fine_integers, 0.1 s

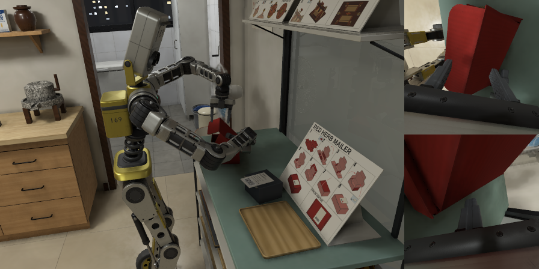R 518 14 70, 15 77 -62, 17 59 79, 0. L 422 90 196, -10 3 -99, 96 -27 -10, 73. Base. Camera 51 -1357 754, 17 90 -39, 98 -21 -6
51846,1430,6975,3374,27520,13486,0,42167,9029,19618,-24391,-18388,912,7264,0,0,0

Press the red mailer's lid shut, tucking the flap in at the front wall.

51768,1477,6961,3396,27540,13467,0,42166,9075,19620,-24424,-18344,903,7264,-6,0,-3
